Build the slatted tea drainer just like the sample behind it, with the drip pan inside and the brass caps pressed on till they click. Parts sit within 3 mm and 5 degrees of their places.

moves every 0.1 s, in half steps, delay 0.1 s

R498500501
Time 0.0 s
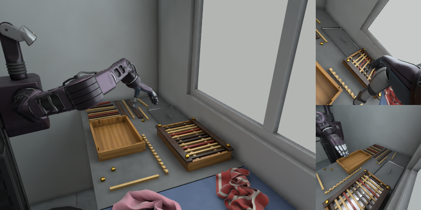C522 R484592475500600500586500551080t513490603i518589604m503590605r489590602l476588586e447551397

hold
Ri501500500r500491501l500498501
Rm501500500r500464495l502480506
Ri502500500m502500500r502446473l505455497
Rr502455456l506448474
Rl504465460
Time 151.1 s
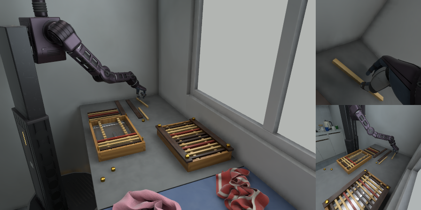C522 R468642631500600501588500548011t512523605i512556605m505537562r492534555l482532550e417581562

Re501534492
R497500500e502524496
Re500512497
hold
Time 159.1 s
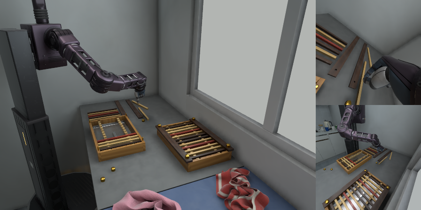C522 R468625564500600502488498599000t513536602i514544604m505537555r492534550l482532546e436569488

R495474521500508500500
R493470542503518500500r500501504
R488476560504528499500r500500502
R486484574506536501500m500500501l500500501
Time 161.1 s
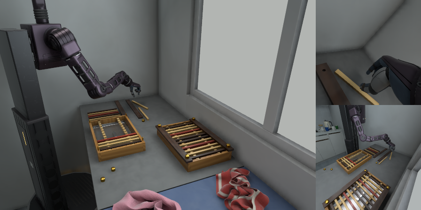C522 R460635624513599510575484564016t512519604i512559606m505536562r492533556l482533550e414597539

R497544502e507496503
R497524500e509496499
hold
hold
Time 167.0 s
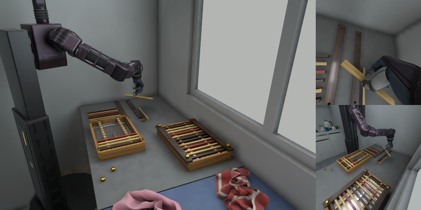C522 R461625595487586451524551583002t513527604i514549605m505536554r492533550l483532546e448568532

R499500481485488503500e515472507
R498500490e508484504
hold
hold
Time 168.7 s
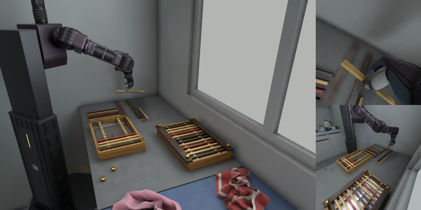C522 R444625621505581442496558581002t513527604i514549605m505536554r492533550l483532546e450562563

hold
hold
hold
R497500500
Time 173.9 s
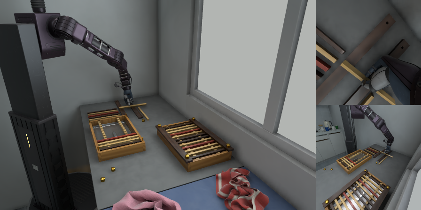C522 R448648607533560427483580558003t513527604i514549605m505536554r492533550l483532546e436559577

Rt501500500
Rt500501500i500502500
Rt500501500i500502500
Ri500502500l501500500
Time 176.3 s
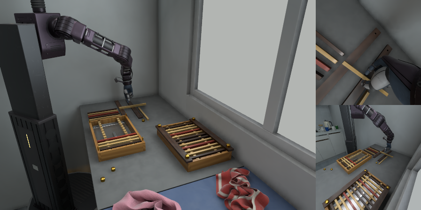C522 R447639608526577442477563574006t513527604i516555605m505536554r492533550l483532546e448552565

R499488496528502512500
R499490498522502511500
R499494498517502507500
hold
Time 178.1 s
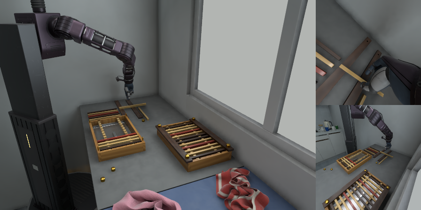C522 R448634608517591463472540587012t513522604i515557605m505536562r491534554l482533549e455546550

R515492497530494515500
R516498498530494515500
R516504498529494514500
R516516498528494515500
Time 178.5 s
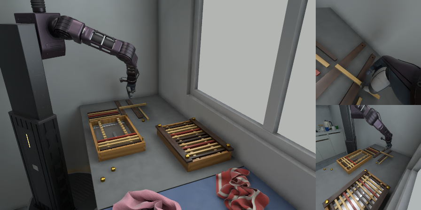C522 R451633608509598482465519592013t513521604i513558605m505536562r491534555l482533550e456545542

R513528498524494513500
R509534499516496508500
R502532499510498503500
R497518500
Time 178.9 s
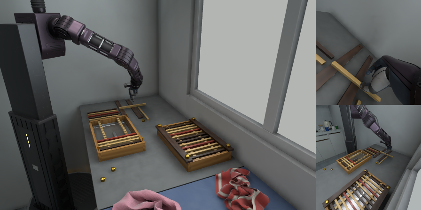C522 R454638608500600498461502592013t513521604i513558605m505536562r491534555l482533550e454552538

hold
hold
R497510500503500500500
R499518498504500502500
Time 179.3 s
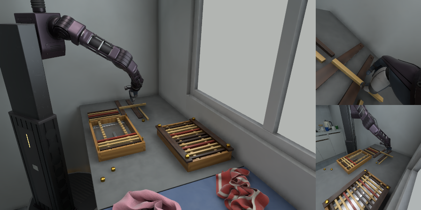C522 R454640608500600500461500592013t513521604i513558605m505536562r491534555l482533550e452554538

R499526498504500502500
R499526498
R497526500
R497522500
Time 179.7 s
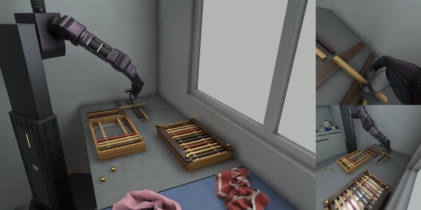C522 R454645608499600502461497592013t513521604i513558605m505536562r491534555l482533550e449558539

R497514500
hold
hold
hold
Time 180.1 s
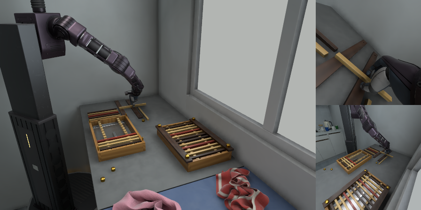C522 R454648608499600502461497592013t513521604i513558605m505536562r491534555l482533550e447561540

hold
hold
R500498503
hold
hold
R497498500
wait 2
Rt500505500i500496500
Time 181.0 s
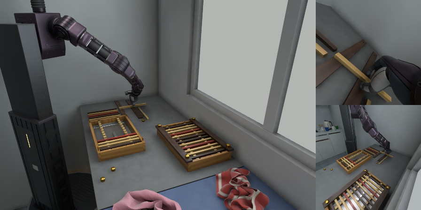C522 R454648608499600502461497592013t513521604i513558605m505536562r491534555l482533550e447561540

hold
Rt500505500i500495500
Rt500504500i500495500
Rt500504500i501495500
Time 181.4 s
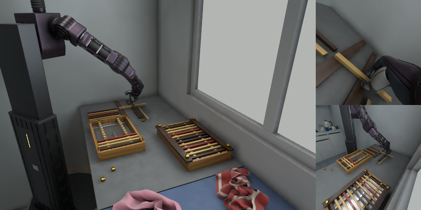C522 R454648608499600502461497592006t513526604i513554605m505536562r491534555l482533550e447561540

Rt500504500i501495500
Rt500504500i501495500
Rt500501500i500499500
Rt500505498i500495498m500500499l500500499
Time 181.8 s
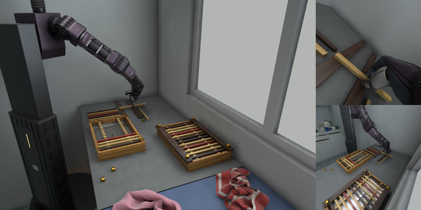C522 R454648608499600502461497592002t513529605i514550606m505536562r491534555l482533550e447561540

Rt500510496i501490496m500500497r500500498l501500498
Rt501512495i502488495
Rt501511496i502489496m500500497r500500497l501500498
Rt502511496i502489496m500500497l501500498
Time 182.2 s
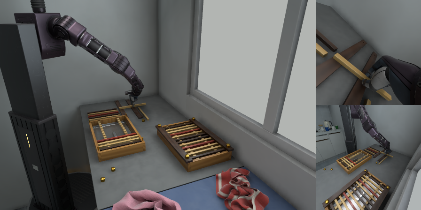C522 R454648608499600502461497592000t513530604i513548605m506537560r491534554l482533549e447561540

Rr500500498
Rm500500497r500500498l500500498
hold
Rm500500497r500500498l500500498
Rr500500498l501499500
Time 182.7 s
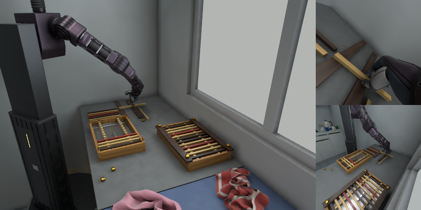C522 R454648608499600502461497592000t513530604i514548605m506537556r492534551l482533546e447561540

hold
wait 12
R497484500
R497466500
R499440496502498499500e533452477
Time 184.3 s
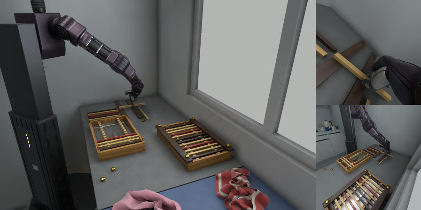C522 R454646608499600502461497592000t513530604i514548605m506537554r492533549l483532546e448560540

R498422487500496500500e539438468
R500414468500492500500e537430452
R499420447500486500500
R500440424500480500500
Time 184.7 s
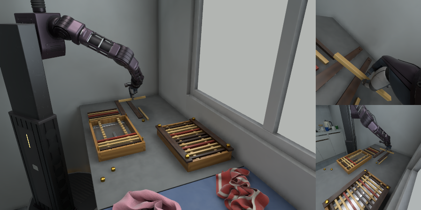C522 R454631604500600503457497590000t513530604i514548605m506537554r492533549l483532546e455549533

R500460410498476501500
R501480401498474501500
R501492401500474500500
R500498407500476500500
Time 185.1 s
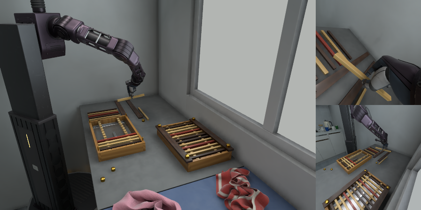C522 R455624586499600502443498582000t513530604i514548605m506537554r492533549l483532546e457540520

R501500418500478500500
R501500438500482500500
R500500456498488501500
R499500478
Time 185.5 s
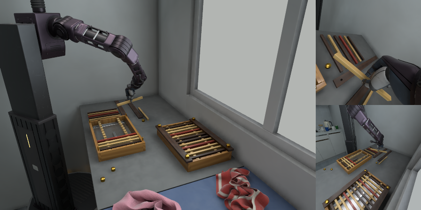C522 R455624571499600503432497574000t513530604i514548605m506537554r492533549l483532546e456534512

hold
hold
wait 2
B500500499
B500500492
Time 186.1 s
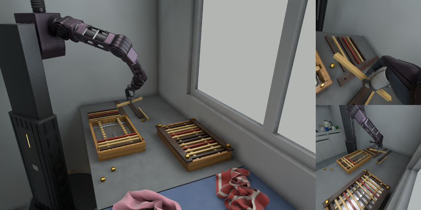C522 R455624569499600502432498573000t513530604i514548605m506537554r492533549l483532546e456534511

B500500480
B500500465
B500500452
B500500441
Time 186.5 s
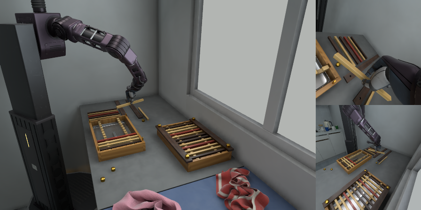C522 R457624560499600502437498578000t513530604i514548605m506537554r492533549l483532546e454534505

B500500433
B500500428
B500500426
B500500427
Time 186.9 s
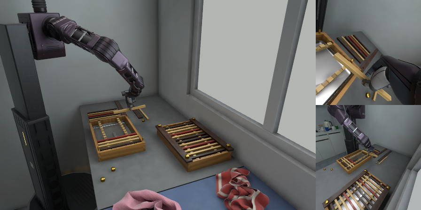C522 R458624537499600502454498589000t513530604i514548605m506537554r492533549l483532546e444534484

B500500432
B500500441
B500500451
B500500462
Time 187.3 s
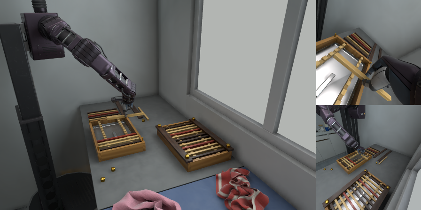C522 R455624514500600503472497596000t513530604i514548605m506537554r492533549l483532546e431534464

B500500476
hold
hold
R498500501 B500500500
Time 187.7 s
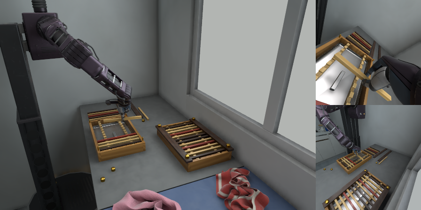C522 R453624508500600503478497598000t513530604i514548605m506537554r492533549l483532546e424534458

R492500489500498500500
R483500473499494498500
R471500452499488498500
R463506438499482498500
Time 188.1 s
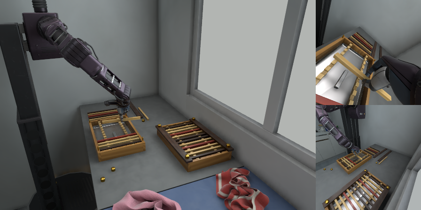C522 R451625504500600502475498597000t513530604i514548605m506537554r492533549l483532546e424532457

R465526439500482500500
R473546455498486501500
R484550477498492501500
R493540490
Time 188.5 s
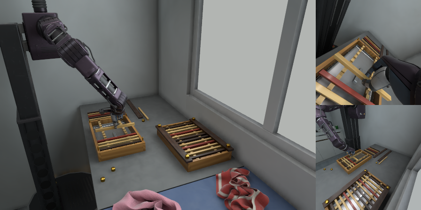C522 R445631493500600502465498594000t513530604i514548605m506537554r492533549l483532546e422532455

R497522500
hold
hold
hold
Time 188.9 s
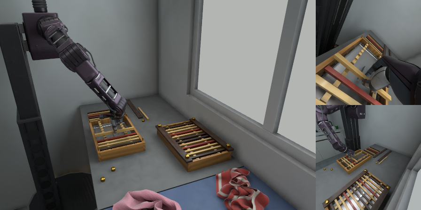C522 R444635493500600502465498594000t513530604i514548605m506537554r492533549l483532546e421537457

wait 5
R505502507504498495500
R509506509506496488500
R506512508
R501514504
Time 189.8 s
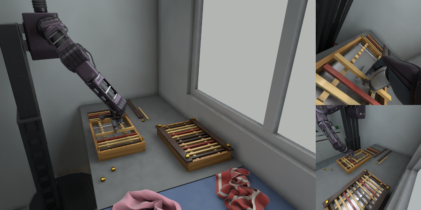C522 R446635493504600504463498593000t513530604i514548605m506537554r492533549l483532546e421538457

R497512502
R496508501500500503500
R496506501498500504500
R498506501497500507500
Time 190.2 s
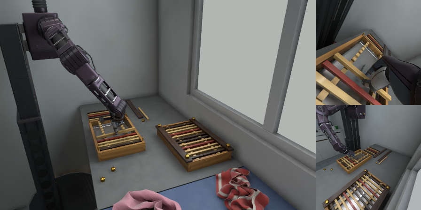C522 R445638494505600504463498593000t513530604i514548605m506537554r492533549l483532546e421540457

R501508504497500507500
R500510507
R498512504
R500510500498500501500
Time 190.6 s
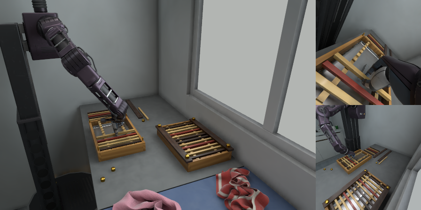C522 R445640494501600503463497593000t513530604i514548605m506537554r492533549l483532546e421542459

R500508500
hold
hold
hold
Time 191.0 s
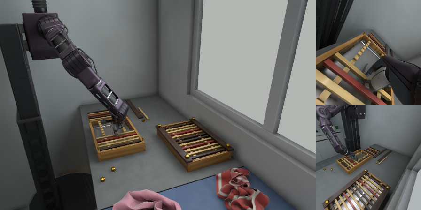C522 R445641494500600503463498593000t513530604i514548605m506537554r492533549l483532546e421544460

Rt501506498i501495498
Rt500501500i500499500
Rt500498500i500502500
Rt500496500i500504500
Rt500496500
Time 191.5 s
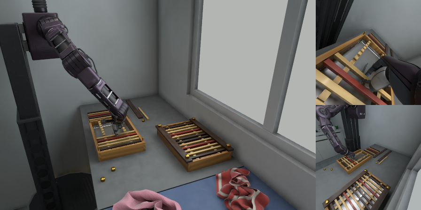C522 R445641494500600503463498593002t513529604i514550605m506537554r492533549l483532546e421544460

hold
Rt500496500
hold
Rt500496500
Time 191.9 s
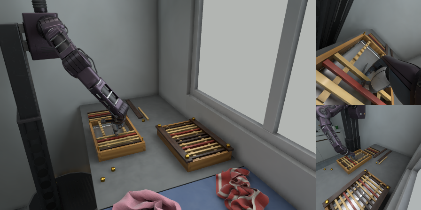C522 R445641494500600503463498593006t513526604i514553605m506537554r492533549l483532546e421544460

hold
R500490500497500500500t500496501
R498474501492500496500t500496501
R501450512485498493500t500496501
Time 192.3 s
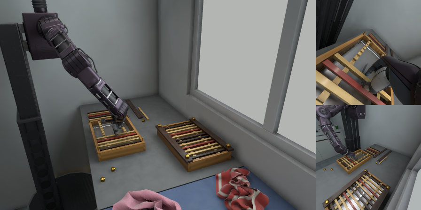C522 R445641494500600502463498593007t513525603i514553605m506537554r492533549l483532546e422543459

R501428529479494491500t500499501i499501500m500500502r500500501l500500501
R500422556476488490500t500501500i499502500m500500505r500500503
R500434583480480492500m500500503
R495456601487480495500t500501500m500498503l500501503
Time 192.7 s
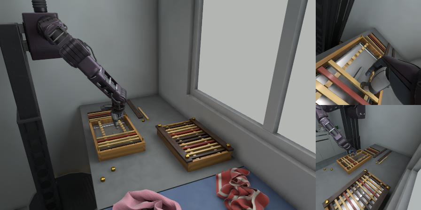C522 R446629498506599489459512591010t513522604i513554605m506537556r492533551l483532546e423531456

R483476608496486498500m500499503r500500502
R466490607504494502500e522532531
R452500605509500506500r500500502
R444506601513506508500m500501501l500500501
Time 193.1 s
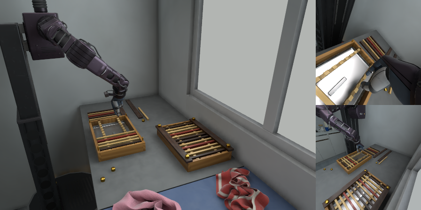C522 R443623518509599486451517585009t513523604i513555605m506535560r492533553l482533549e427535461

R436510594517510510500m500501501
R434516591518510512500r500500501
R433522586520512511500m499501501
R439530580519512509500
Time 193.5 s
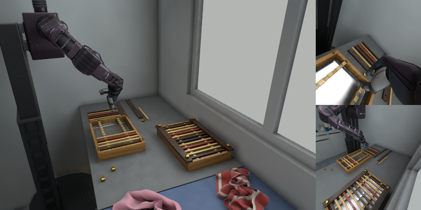C522 R432624537503600495454505589009t513523604i513555605m506536561r492533555l482533550e429544467

R443538572516510508500m500500501
R454548559513508505500m500500501
R465558547510506503500
R478558531507504503500
